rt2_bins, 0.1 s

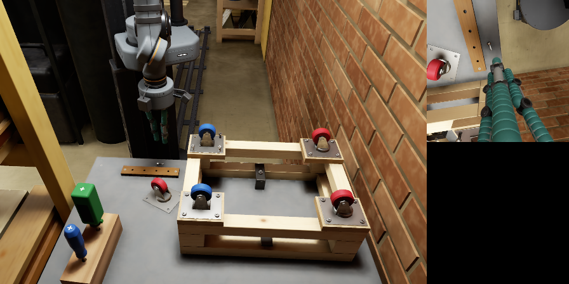R 444 -77 117, -1 0 -100, -99 -14 1, 20. Base. Camera 1233 -269 775, -69 33 -65, 42 91 1

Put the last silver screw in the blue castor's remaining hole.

0 127 126 124 128 129 114 218 128 128 128
